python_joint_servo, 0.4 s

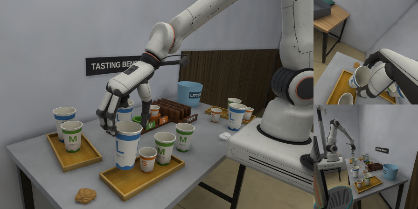R joints -40 9 120 41 32 -84, 406 420 1000, 0 0 -100, 24 97 0, 84, tips 22 11 177, 34 116 178, 8 116 178, -14 57 89, -30 56 80. Torso joints 559. Base. Camera -41 828 1271, 61 -73 -31, -75 -65 7
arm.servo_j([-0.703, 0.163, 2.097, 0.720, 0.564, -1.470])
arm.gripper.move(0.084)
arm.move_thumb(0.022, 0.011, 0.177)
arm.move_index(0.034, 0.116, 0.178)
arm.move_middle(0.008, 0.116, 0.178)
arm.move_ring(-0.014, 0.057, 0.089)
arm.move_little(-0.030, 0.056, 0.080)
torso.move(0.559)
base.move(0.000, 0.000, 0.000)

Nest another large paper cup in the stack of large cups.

arm.servo_j([-0.579, 0.079, 2.039, 0.474, 0.625, -1.156])
arm.gripper.move(0.066)
arm.move_thumb(0.022, 0.015, 0.177)
arm.move_index(0.034, 0.114, 0.178)
arm.move_middle(0.009, 0.112, 0.177)
arm.move_ring(-0.015, 0.058, 0.087)
arm.move_little(-0.030, 0.057, 0.078)
